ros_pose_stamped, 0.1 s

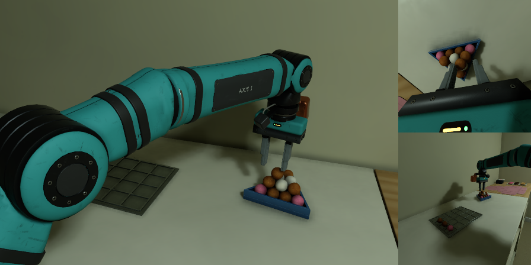R 960 -144 104, 0 1 -100, -12 99 1, 39. Camera 166 -444 558, 76 50 -42, 56 -83 5
pose: {position: {x: 0.9605, y: -0.1438, z: 0.1037}, orientation: {x: 0.058, y: -0.998, z: -0.003, w: 0.001}}
gripper: {position: 0.0388}

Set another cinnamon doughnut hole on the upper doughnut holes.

pose: {position: {x: 0.9395, y: -0.0837, z: 0.1183}, orientation: {x: 0.059, y: -0.998, z: -0.003, w: 0.001}}
